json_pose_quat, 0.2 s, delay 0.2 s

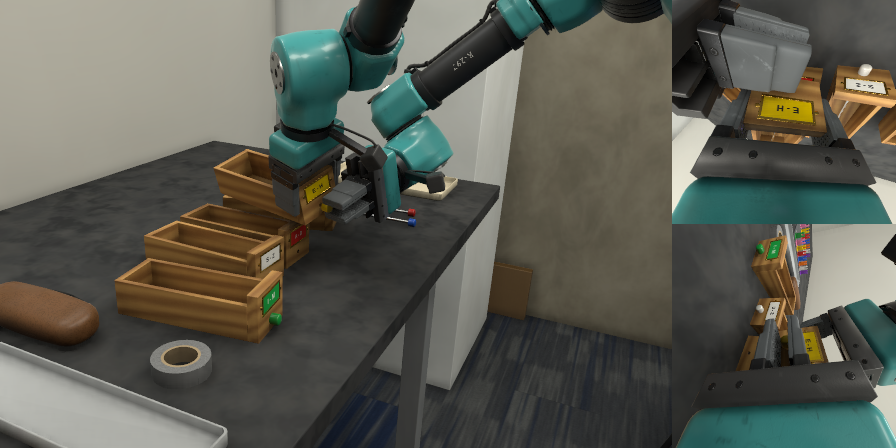R 692 58 879, 2 96 -27, 0 27 96, 12. L 742 70 895, 24 -26 -94, 0 96 -27, 70. Camera 164 651 1163, 62 -69 -36, -74 -68 3
{"right": {"position": [0.692, 0.058, 0.879], "rotation": [0.008, 0.005, 0.796, 0.605], "gripper": 0.012}, "left": {"position": [0.742, 0.070, 0.895], "rotation": [0.119, -0.017, 0.984, -0.134], "gripper": 0.070}}

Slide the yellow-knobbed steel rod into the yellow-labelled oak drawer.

{"right": {"position": [0.702, 0.058, 0.879], "rotation": [0.009, 0.006, 0.796, 0.605], "gripper": 0.000}, "left": {"rotation": [0.121, -0.017, 0.983, -0.134], "gripper": 0.060}}
